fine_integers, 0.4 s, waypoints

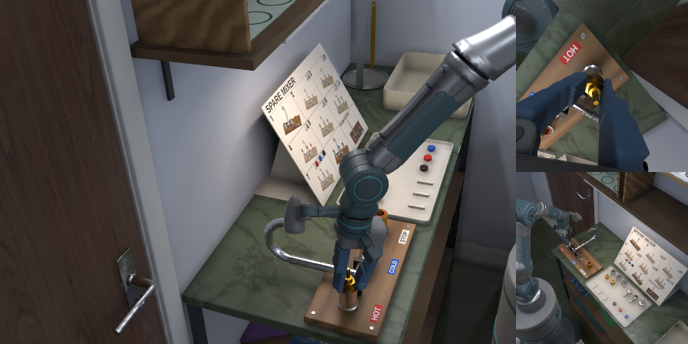R 284 429 85, 7 13 -99, 48 86 15, 24. Base. Camera -363 1015 924, 70 -45 -55, -58 -81 -8
28383,42918,8511,7831,29946,2281,2441,0,0,0

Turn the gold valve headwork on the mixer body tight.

28484,42843,8569,9135,29496,2359,0,17,-21,1
